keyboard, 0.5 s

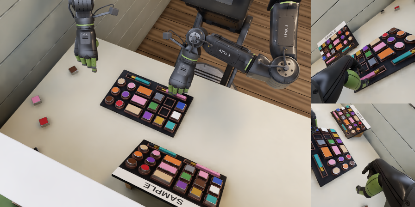R -224 846 691, 0 100 0, 3 0 -100, 26, tips 15 18 124, 15 75 125, 6 44 74, -10 40 66, -22 39 59. L 69 920 626, -6 100 3, 42 0 91, 9, tips 15 -30 125, 15 -64 125, 6 -44 71, -10 -39 63, -21 -39 57. Base. Camera 965, 0 85 52, 100 0 0

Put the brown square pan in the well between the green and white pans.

R> a43 f18 w21 e21 L> d59 r42 s22 k1 l1 z38 thumb 0 23 0 index 0 -22 0 middle 0 0 1 ring 0 -1 2 little 0 0 1
